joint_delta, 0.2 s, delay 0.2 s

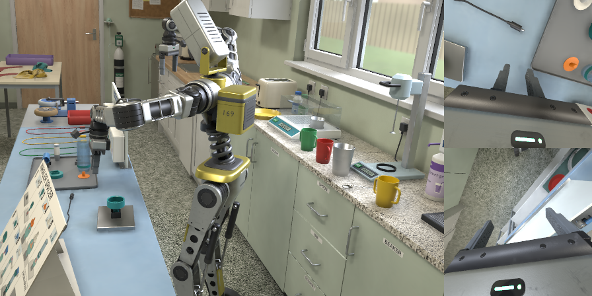R joints 151 49 -123 105 130 -98 47, 364 -239 1250, 0 0 -100, 0 100 0, 110. L joints 103 83 -117 124 -103 78 85, 345 363 961, 8 9 -99, 68 -74 -1, 34. Torso joints 474. Base. Camera -654 1704 1595, 33 -89 -31, -93 -37 6

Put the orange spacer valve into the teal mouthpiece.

R498502498505497505502500 L464337497406503397259500 T504 B500500500
